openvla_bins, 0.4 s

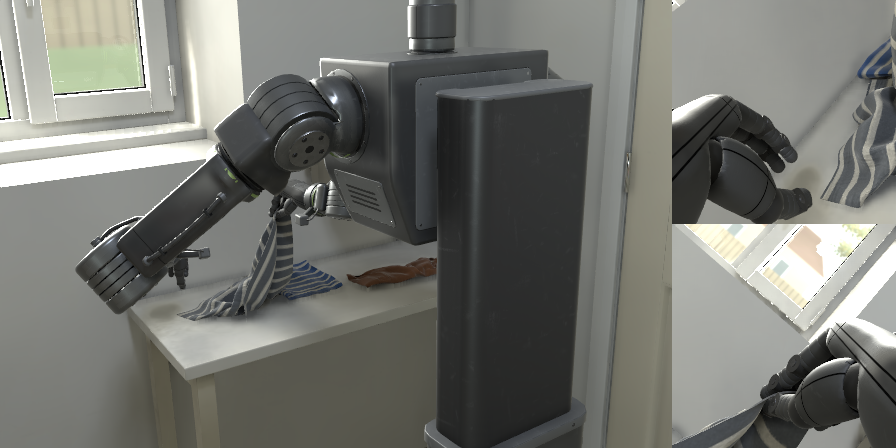R -124 -23 1487, -47 55 69, -51 -81 29, 0, tips 13 34 105, 20 41 105, 4 41 106, -11 39 102, -23 40 92. L -309 109 1454, 4 79 61, 14 60 -78, 22, tips 13 -22 105, 18 -57 105, 4 -57 105, -11 -57 102, -24 -59 92. Base. Camera 1420, -3 -96 -29

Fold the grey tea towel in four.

128 128 128 128 128 128 0 128 128 128 128 128 128 128 128 128 128 128 128 128 128 128 140 131 120 139 86 105 70 128 128 128 128 128 128 128 128 128 128 128 128 128 128 128 128 128 128
